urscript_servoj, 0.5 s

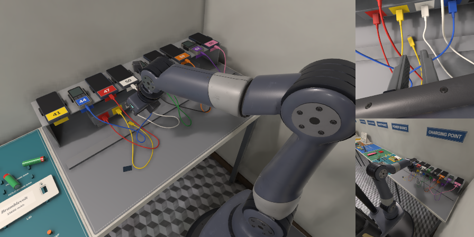R joints -11 10 91 -2 48 4, 527 84 112, 52 7 -85, 13 -99 0, 20. Torso joints 324. Base. Camera 59 309 597, 52 -44 -73, -66 -75 -2
servoj([-0.1922, 0.1685, 1.5802, -0.0420, 0.8405, 0.0778])
rq_move(209)
set_torso([0.324])
set_base([0.000, 0.000, 0.0000])

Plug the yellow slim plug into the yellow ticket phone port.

servoj([-0.1633, 0.2189, 1.5902, 0.0197, 0.7802, -0.0213])
